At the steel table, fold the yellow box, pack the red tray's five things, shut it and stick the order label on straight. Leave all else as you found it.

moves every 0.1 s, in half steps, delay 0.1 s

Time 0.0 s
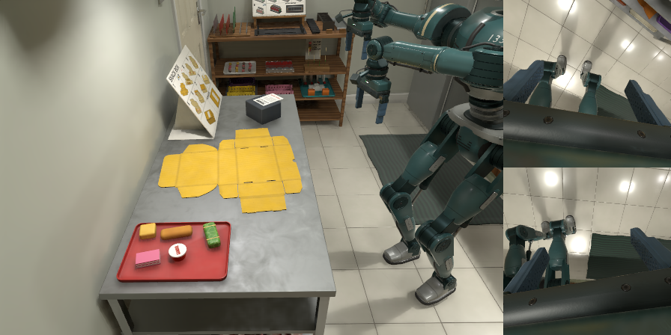C536 R603610602499600500470500595110e643587658 L594631510499600500470500595110e638571450

hold
B503500499
B511499496
B523499491
B534498487
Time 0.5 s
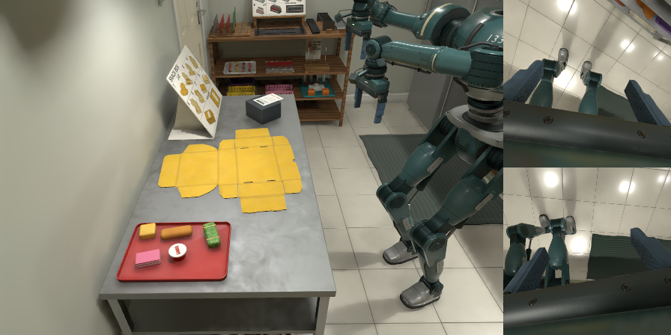C536 R601610602499600499470500595110e642587657 L592631511499600500470500595110e636571449

B544498483
B553497481
B560496478
B565496476
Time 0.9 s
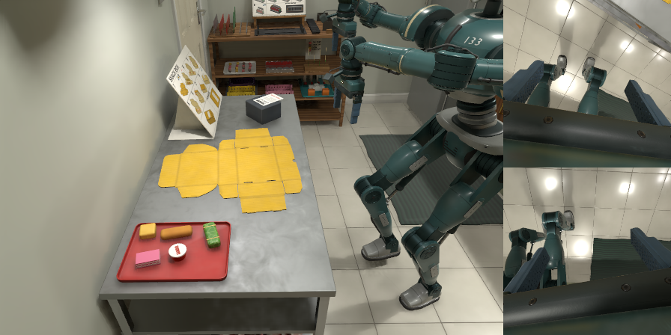C536 R586610602499600500475500597110e631587656 L572631512499600500475500597110e616571448

B568495474
B569495474
B568495474
B565496475
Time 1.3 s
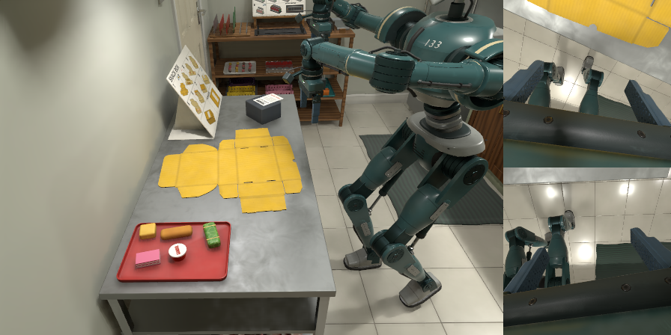C536 R563610605499600500482500598110e612587655 L542631515499600500482500598110e582571449

B560496477
B553497480
B545497483
B535498486
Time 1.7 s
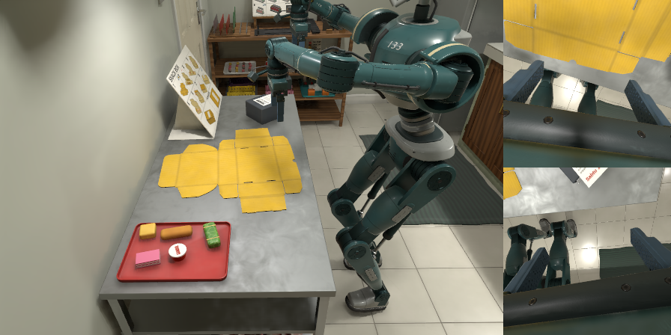C536 R545610608499600500488500599110e595587655 L519631520499600500488500599110e551571452

B525499490
B513500495
hold
hold
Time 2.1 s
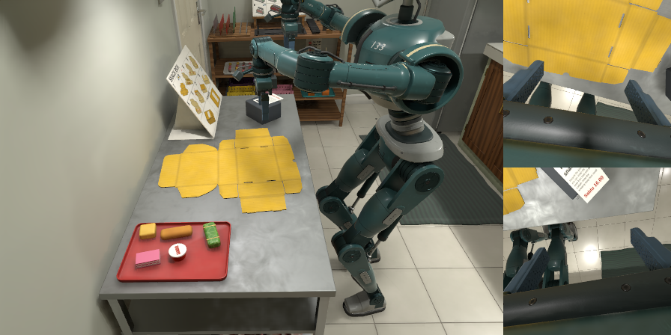C536 R536610610500600500491500600110e588587655 L508631522499600500491500600110e538571453

hold
hold
hold
hold
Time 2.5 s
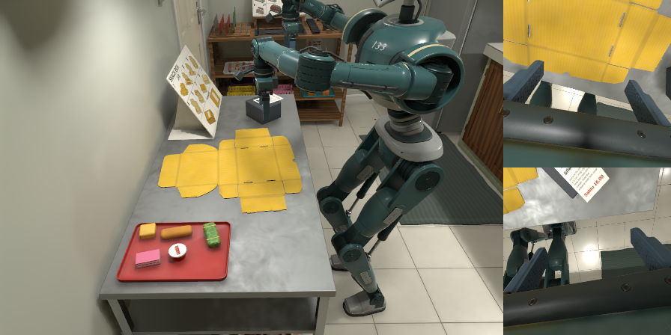C536 R537610610499600500491500600110e588587655 L508631522499600500491500600110e538571453

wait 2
L504500505504498498500
L508500513509496497500
L512500521515494493500e500506493
L518498530521490490500e502504487
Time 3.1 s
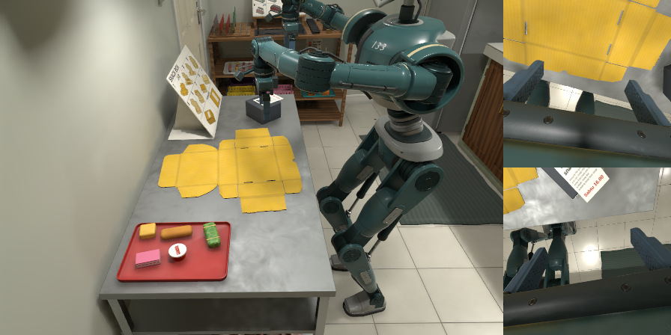C536 R537610610499600500491500600110e588587655 L509631524500600503490497599110e538572453

L524496539529486486500e501506484
L527490548534484482500e501510484
L528482554539478479500e502512480
L531470561546474473500e504514473
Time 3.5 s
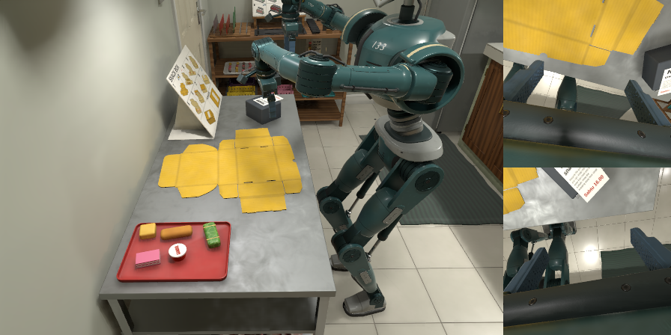C536 R537610610499600500491500600110e588587655 L514630531508597523480479596110e538573450

L530458562549470468500e506518467
L524444563551464465500e507522466
L518430561555460460500e508522464
L507414556556456454500e510522461
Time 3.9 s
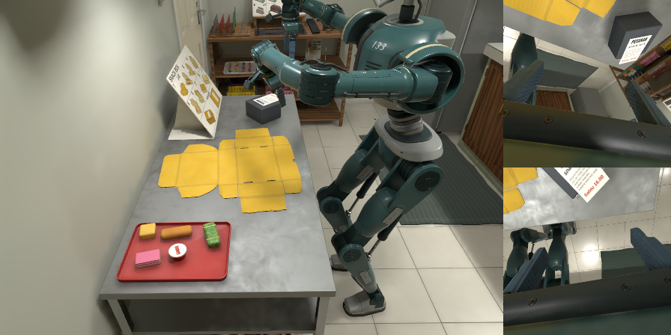C536 R537610610499600500491500600110e588587655 L520622544519580557454456577110e539577444

Re500502500 L494402544558452448500e512522462
L477394533559446444500e514522459
L458390515559444436500e516528455
Re500500500 L440392495560442432500e517526458
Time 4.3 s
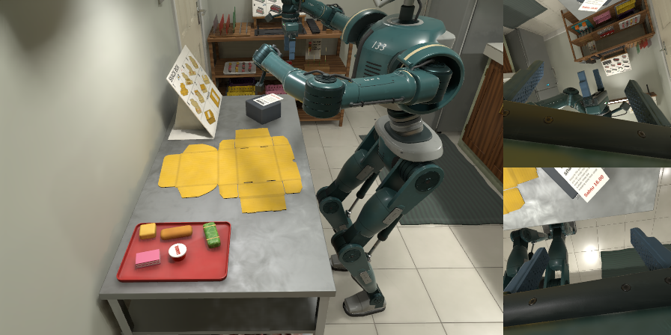C536 R537610610499600500491500600110e588587655 L519602554515542589417457534110e541581436

L423400473558440428500e519526455
L409418451555438424500e521530459
L398434429554438418500e524530458
L395462410554438416500e526528459
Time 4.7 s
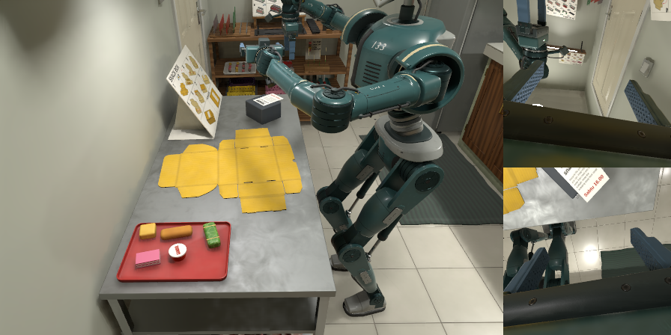C536 R537610610499600500491500600110e588587655 L504581549484502599401502483110e545586428

L397490396550438415500e527526461
Re496506499 L406520386545438414500e530522457
L421548376542440415500e531522463
Re496508499 L440572373540440415500e532520464
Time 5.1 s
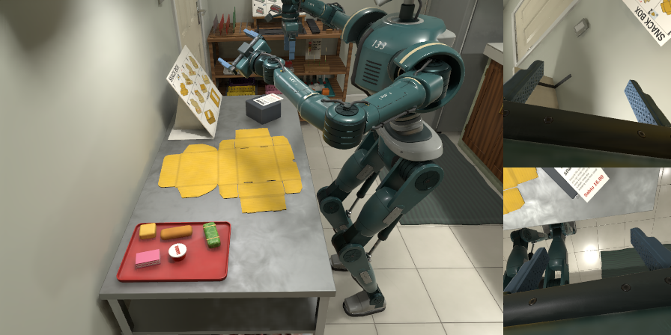C536 R537610610499600500491500600110e589586655 L483578528439493579438566458110e551590419

L462590373534440416500e534516462
L487604379528442417500e532518468
L511610383524444420500
L534612392519448423500
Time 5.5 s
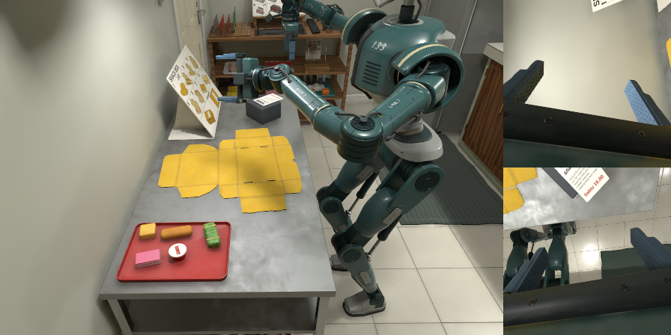C536 R537610610499600500491500600110e588587655 L474596502415522547507594468110e558594411

L554610401515450430500e531508473
L570602410509454431500e530510475
Re500500500 L582592418506458436500e529510479
L588576427502462441500e527506482
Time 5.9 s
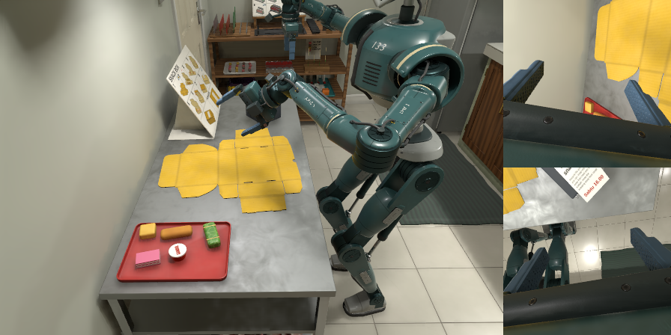C536 R537610610499600500491500600110e588588655 L483616483422557525556582489110e565596405

L591566436499466446500e524502483
Re499500502 L589554445496470451500e522506486
L585542452494474457500
L577530459493480461500
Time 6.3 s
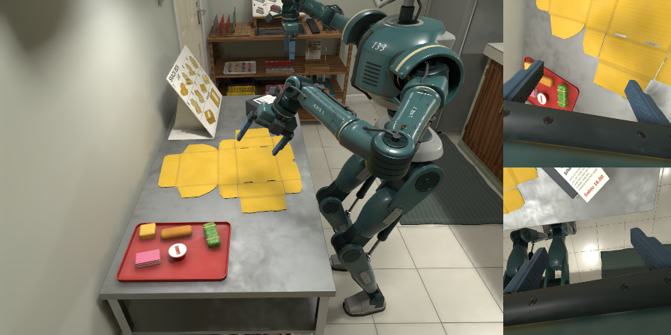C536 R537610610499600500491500600110e588588655 L504633466451587506587548512110e571598401

L568524465494484467500
L556516473494486474500
L544510479495490479500
L532506486496494485500
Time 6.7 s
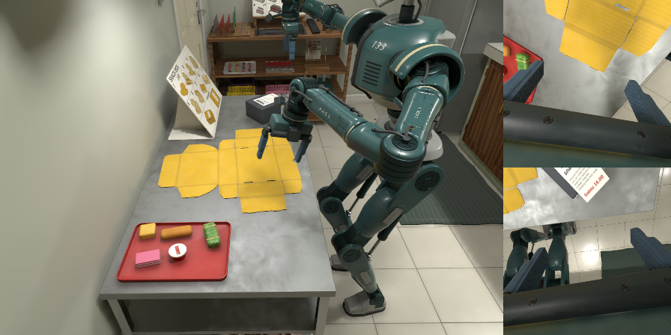C536 R537610610499600500491500600110e588587655 L518638459473596497593527523110e575597399

L519504491
L508502496500498497500
hold
hold
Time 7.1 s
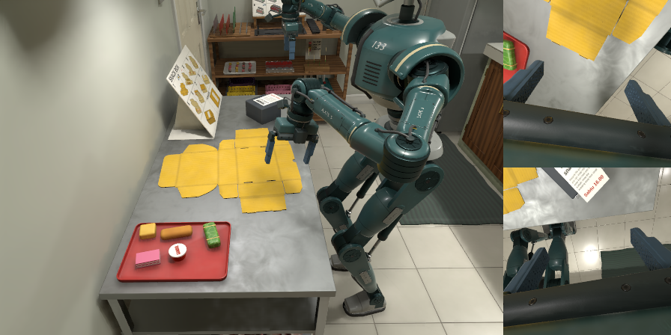C536 R537610610499600500491500600110e588587655 L523639457479598495594521525110e576597398

hold
hold
R499502494497500500500
R500504486494502498500
R500508476490504498500
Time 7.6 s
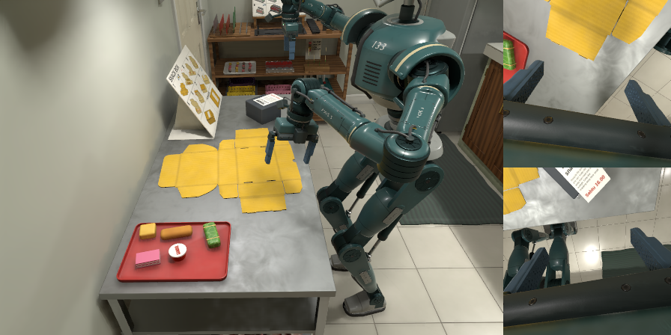C536 R537610609499600499491501600110e588587655 L523639457480598495594521526110e576597398

R498512464485504497500
R499514453478506497500
R502514441473508493500e496498502
R505512430468512490500
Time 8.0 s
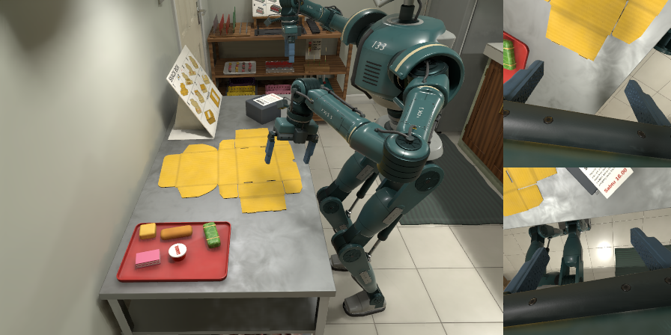C536 R536613601501599486495514599110e587589655 L523639457480598495594521526110e576597398

R504510420465516488500
R509508411459518481500
R510500405454522478500e491508496
R512490399453526472500e493506500
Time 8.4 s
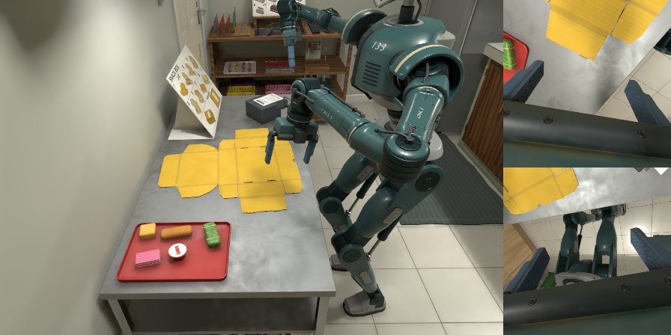C536 R538615583509591460509540591110e585591654 L523639457480598495594521526110e576597398

R514482395451530466500e487508494
R513472394449534457500e486514492
R509462396448536449500e486512495 Le500508503
R502454399447540439500e485512494
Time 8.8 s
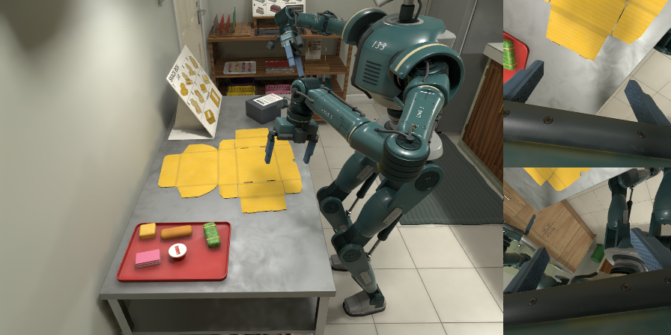C536 R541610562518567428541561568110e582593653 L523639457479598495594521526110e576597398

R492446407449544430500e482516490
R482444417453546421500e482516490
R470448428456546413500e485512494
R453454438459546405500e481514492
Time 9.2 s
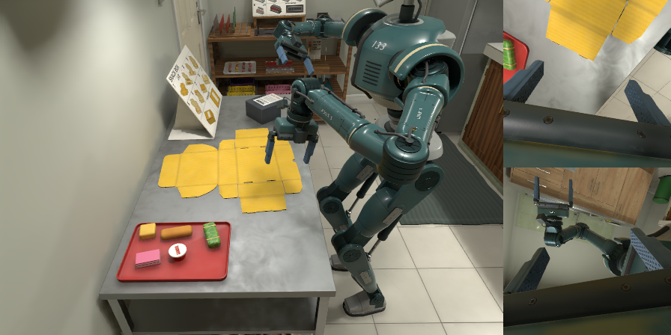C536 R539600543517528406585543528110e578596652 L523639457480598495594521526110e576598398

R438468449461546399500e481518489
R426484463464548394500e482518487
R411496477467550397500e484514491
R395494493469552408500e481512489
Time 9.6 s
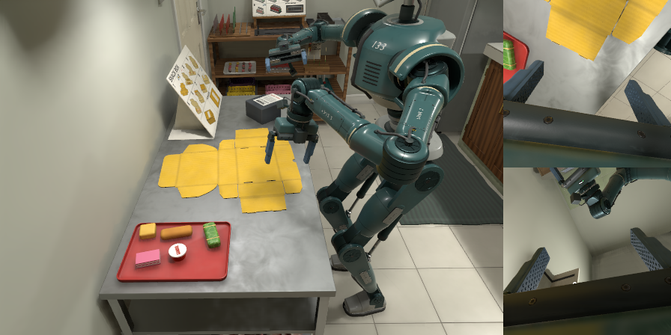C536 R528594533497499400599485497110e574600649 L523639457479598495594521526110e576598398

R384492512471556419500e481506489
R384498526475556427500
R390512535477556428500
R403530542480554427500e481502489
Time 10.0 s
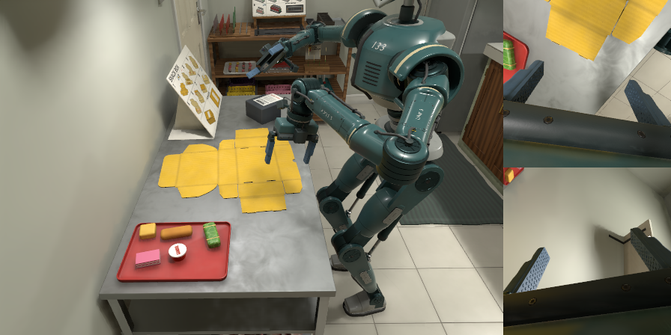C536 R502593535452494413559424473110e570601647 L523639457479598495594521526110e576598398

R417548545483554427500
R435562547485552426500
R455570547489548429500
R475576546492546431500
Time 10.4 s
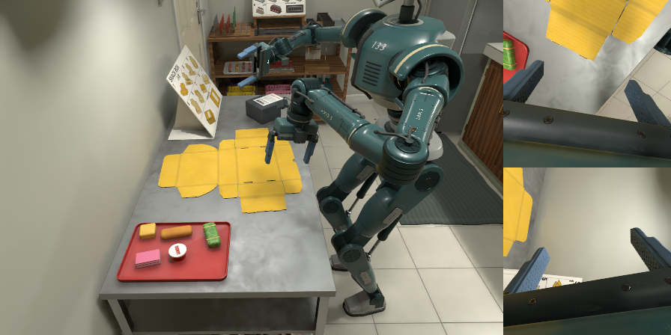C536 R486603544425517436501404473110e566601645 L523639457479598495594521526110e576598398

R492580546495544433500
R509580543500540437500
R522574542504538439500
R534568538506536443500
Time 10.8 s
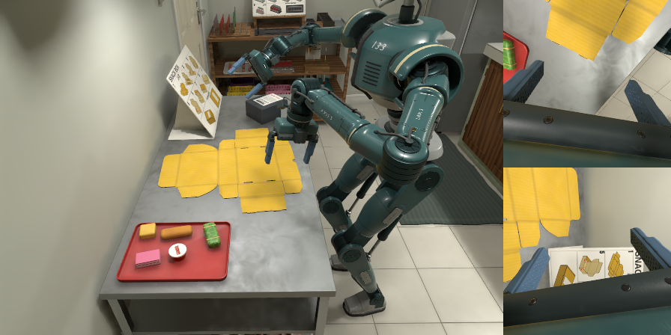C536 R485620554426552458450415484110e562601643 L523639457480598495594521526110e576598398

R542560537508532447500
R548552536511528449500
R552544534513526453500
R554536531514524459500
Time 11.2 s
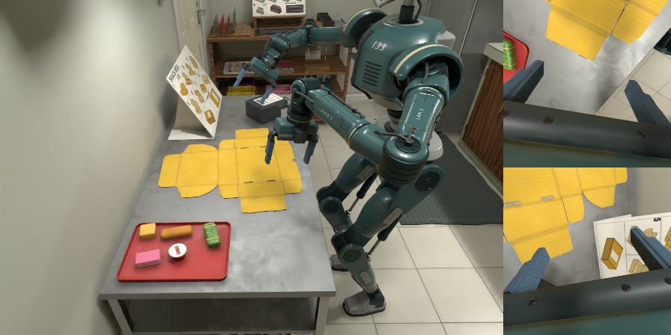C536 R494632561444580476419442495110e559600641 L523639457480598495594521526110e576598398

R553528529514520463500
R549520527513516468500e489488492
R543514525512514472500
R538510522512512476500
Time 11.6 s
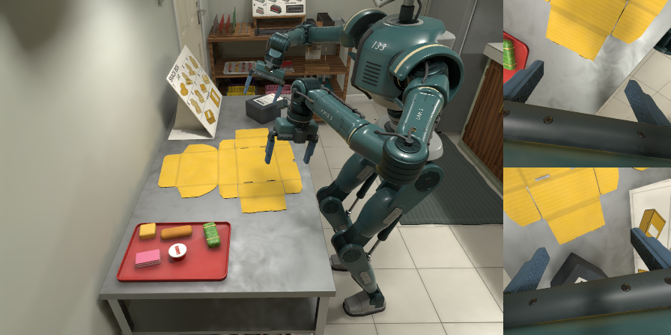C536 R505638567464593491407464503110e557599640 L523639457480598495594521526110e576598398

R533506518511510481500
R527504514510508485500
R519502511508504489500
R511500508504502491500
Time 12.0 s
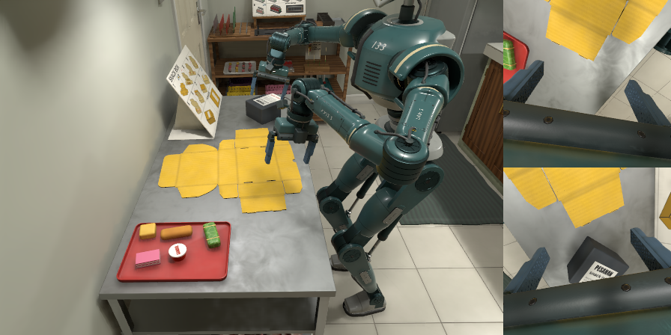C536 R512639570476597500403476507110e556598639 L523639457480598495594521526110e576598398

R505500503
hold
hold
hold
R505516496500500500460 L505518503500500500460
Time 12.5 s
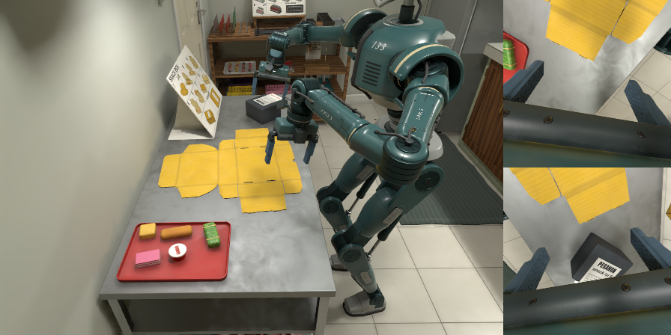C536 R513639571479598501402479508110e555598638 L523639457480598495594521526110e576598398

R510534492502500501460 L508536506500500500460
R514546490502500501460 L511550508498500499460
R514550488500500500460 L513552509500500500460
R515552489500502500460 L513554509500502500460
